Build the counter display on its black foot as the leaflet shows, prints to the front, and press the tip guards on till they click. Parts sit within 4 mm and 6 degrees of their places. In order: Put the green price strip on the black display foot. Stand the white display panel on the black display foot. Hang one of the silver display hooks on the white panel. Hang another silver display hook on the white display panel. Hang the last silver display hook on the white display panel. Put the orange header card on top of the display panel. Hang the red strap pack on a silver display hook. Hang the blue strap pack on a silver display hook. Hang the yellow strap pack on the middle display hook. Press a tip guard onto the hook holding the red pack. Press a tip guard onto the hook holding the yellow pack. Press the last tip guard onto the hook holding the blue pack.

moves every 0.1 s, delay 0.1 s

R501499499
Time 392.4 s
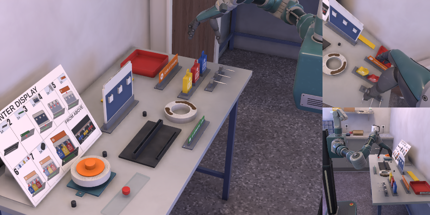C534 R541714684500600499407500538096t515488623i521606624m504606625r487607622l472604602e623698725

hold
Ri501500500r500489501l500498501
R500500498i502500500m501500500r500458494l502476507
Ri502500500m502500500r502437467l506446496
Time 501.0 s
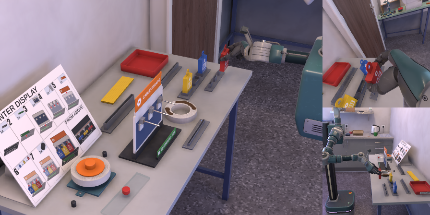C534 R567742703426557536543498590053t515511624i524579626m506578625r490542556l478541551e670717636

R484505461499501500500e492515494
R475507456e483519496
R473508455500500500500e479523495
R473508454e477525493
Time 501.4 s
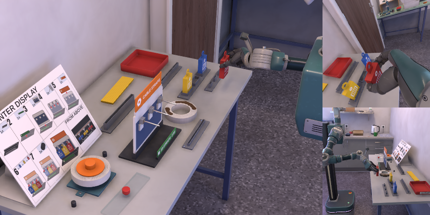C534 R563743688427558536544499590053t516511625i523578626m506578625r490543556l478541551e668722632

R473508454e474526491
R472507454t500516498e471527487
R472508454e470528484
R473508454e469527482
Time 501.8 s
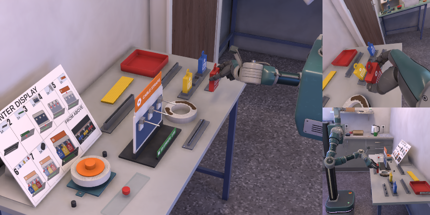C534 R551747669427557536544499590053t516511625i523578626m506578625r490543556l478541551e656734628

R473508454e468525480
R473508454e467523478
R473508454e467520476
R473508454e467518475
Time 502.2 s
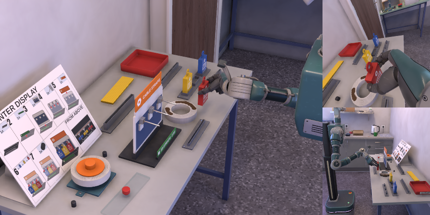C534 R539750649427557536544499590053t515511624i523578626m506578625r490543556l478541551e642745619

R473508454e468516474
R473508454e468514473
R473507456e469510473
R475506463e471507477
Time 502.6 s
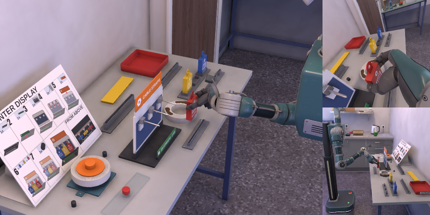C534 R527754630427557536544499590053t515511624i523578626m506578625r490543556l478541551e627753608

R477505472e475504482
R483503483e482502489
R490500493
R496500498
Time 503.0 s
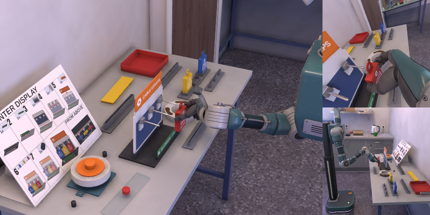C534 R517756618427557536544499590053t515511624i523578626m506578625r490543556l478541551e617755600

hold
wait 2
R500499499
R499499500501500500500
R497499502
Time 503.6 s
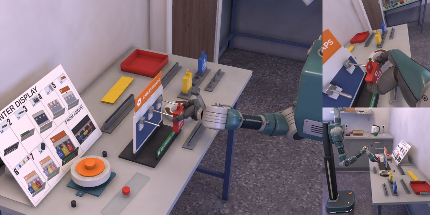C534 R516756618426557536543499590053t515511624i523578626m506578625r490543556l478541551e615755599

R495499503
R492498503
R490498504t499515498
R488498505
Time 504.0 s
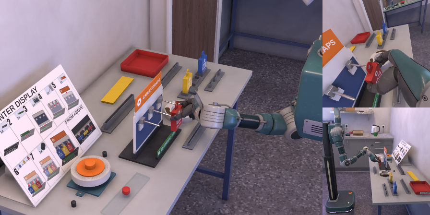C534 R514756619426557536543498590053t515511624i523578626m506578625r490543556l478541551e614754600

R487498505
R488498504
R490499504t501516499i499494499
R494500502
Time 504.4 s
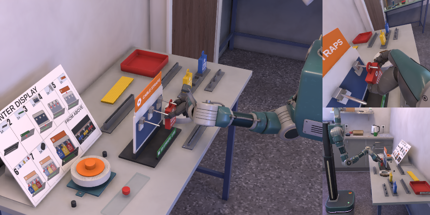C534 R509755621427557537543498590053t514511624i523578625m506578625r490543556l478541551e609754600

R497500500
R499500499
hold
R501500499
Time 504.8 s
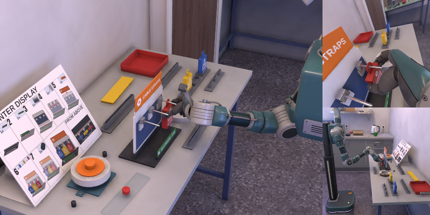C534 R506755623427557536543498590053t514511624i523578625m506578625r490543556l478541551e607753600

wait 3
Rt501508500i500497500m500496499
Rt500501500i500499500m500499500
Rt500499500i500501500m500501500
Rt500499500i500502500m500502500
Rt500499500i500503500m500502500
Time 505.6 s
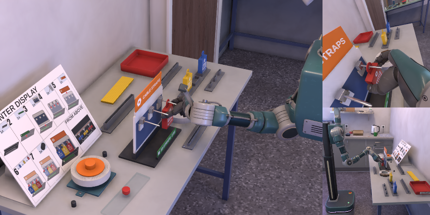C534 R506756623426557536543498590056t514509624i523579625m506579625r490543556l478541551e608753600

Rt500498500i500503500m500503500
Rt501496500i500506500m500506500r500499504l500500502
Rt501498500l500499503
Rt501500500r500498507l501498506
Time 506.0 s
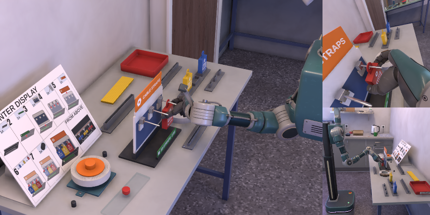C534 R506756623426557536543498590062t514506624i523583625m506583625r490543556l478541552e608753600

hold
Rr500501503l500500503
Rr500500502l500500502
Rr500500502
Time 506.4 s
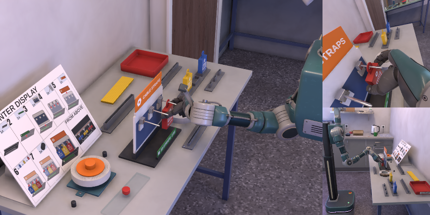C534 R506756623426557536543498590065t515506624i523586625m506586625r490541563l478540558e608753600

hold
Rl501500501
R502500498t500495500i501506500m500506500r500499501e499499503
R505500496500501500500e502499503
R513499495i500504500
R522498493
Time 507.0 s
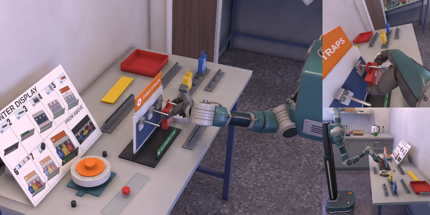C534 R507756622427557537544498590073t515503625i524591626m506591625r490540566l479539559e608753600

R529499499499500500500
R533499512
R531500528e534496521
R526500541e532492528
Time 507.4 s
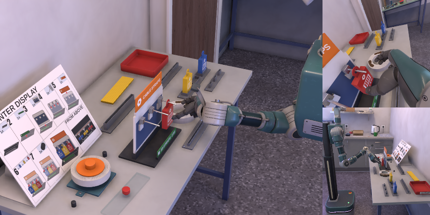C534 R519755623427558536544499590076t515502624i523592625m506592625r490540566l479539559e618754602

R521501548e530489530
R518501551e528486529
R517500552e526484528
R517500552501499500500e525483527
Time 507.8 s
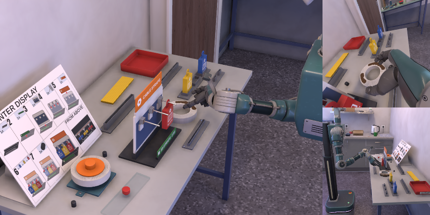C534 R528756643427558536544500590076t515502624i523592625m506592625r490540566l479539559e631750614

R518501552e525482525
R518500552e522481523
R517500551e520480522
R517500551e518480520
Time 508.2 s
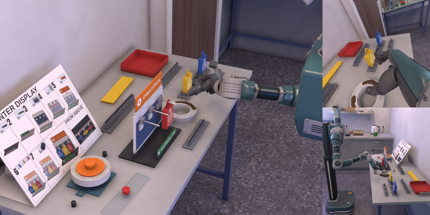C534 R535757666426557536543499590076t515502624i523592625m506592625r490540566l479539559e641742625

R518500552e516480519
R518500552e513480518
R517500552e511480517
R517500552e508481516
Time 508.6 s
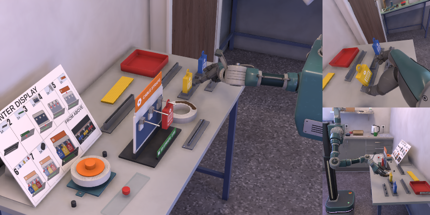C534 R543757689426557536543499590076t515502624i523592625m506592625r490540566l479539559e648733633

R517499552500500500500e505482515
R516498552e501482514
R515498552e497484514
R513498551501500500500e492486514
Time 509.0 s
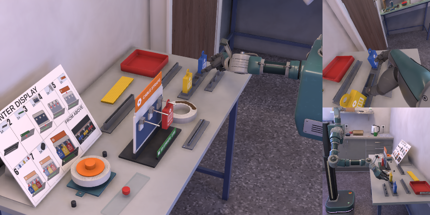C534 R549758712426557535543499590076t515502624i523592625m506592625r490540566l479539559e650726640

R509501545e487491511
R502505535e481497507
R496509522
R493509510
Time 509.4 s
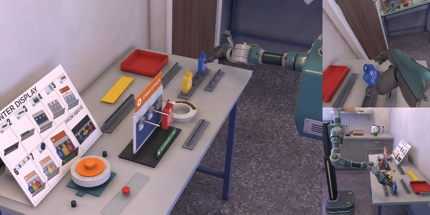C534 R553759732426557535542499591076t515502624i523592625m506592625r490540566l479539559e645721644

R494507502
R497503499
hold
hold
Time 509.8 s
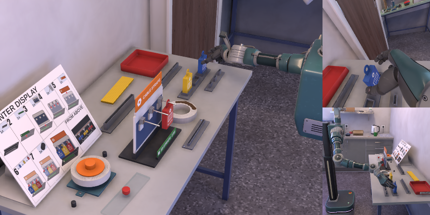C534 R550762735426557536542499591076t515502624i523592625m506592625r490540566l479539559e640723644

hold
R499501499t500505500i500496500m500495500
R496504501
R493507502t500505500i500496500m500495500
R491509503t500504500i500495500m500495500
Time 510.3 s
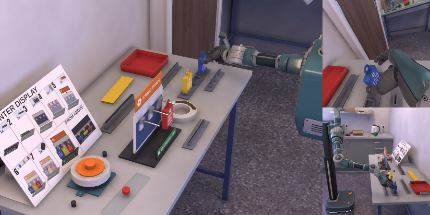C534 R550763736426557536543499590069t515505624i523589625m506589625r490540566l479539559e638724644

R493509503t500504500m500495500
R496506501t500504500i500495500m500495500
R499502500t500504500i500495500m500495500
Rt500504500i500495500m500495500
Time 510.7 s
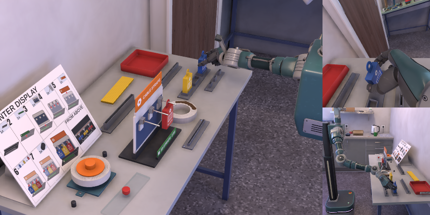C534 R546767737426557536542499591059t515510624i523584625m506583625r490540566l479539559e633726643

Rt500499500i500495500m500501500
Rt500503500i500499500m500499500
Rt500509499i500498499m500496499r500500498l500500499
Rt501515499i500495500m500493499r500500497l500500497
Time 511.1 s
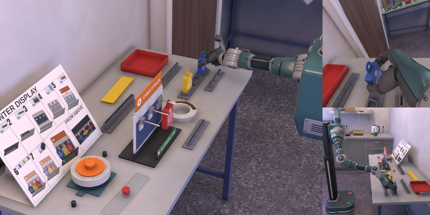C534 R546767737426557536542499591056t515510624i524581626m506581625r490540566l479539559e633726643

Rt501515499i500493500r500500497
R500498499500499501500t501515498i499491499m500491498r500500497l501500497
R500495499r500500497
R501492498r500500497l501501498
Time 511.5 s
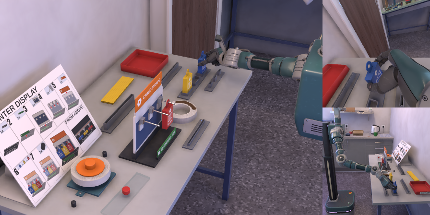C534 R546767738425557535542499591053t515512624i524580625m507580625r490540562l479539556e633726643

R501487498t500516498i500493499m500493499r500500497l500500498
R501484498
R501485499r500501497l500500498
R500489498
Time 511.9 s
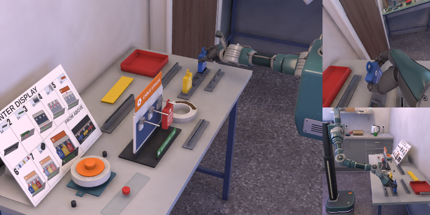C534 R546762737425556535542499591053t515512624i524579625m507580625r490540559l479540554e635724644

R500493499
Rt502515499r500501499l500501499
hold
hold
